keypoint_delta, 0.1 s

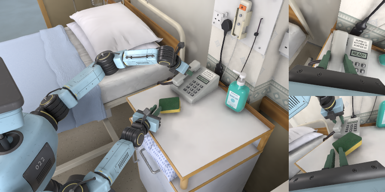R 8 776 735, 48 17 86, 87 0 -49, 13. L 166 730 938, 54 74 40, 61 -1 -79, 40. Camera 812, -4 69 73, 100 6 0

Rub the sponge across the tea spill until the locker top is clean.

R505500496500500501500500501 L500501500497499505504500496
